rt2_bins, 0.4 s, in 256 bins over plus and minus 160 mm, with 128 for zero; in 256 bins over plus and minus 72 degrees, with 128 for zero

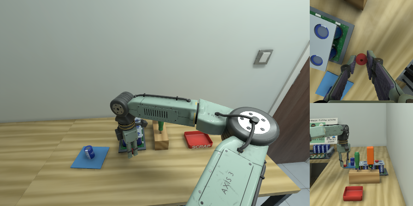R 631 -21 76, 0 -1 -100, -97 -25 0, 26. Base. Camera 243 -24 553, 82 -23 -52, -27 -96 0

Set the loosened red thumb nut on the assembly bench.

0 128 128 92 128 128 79 219 128 128 128
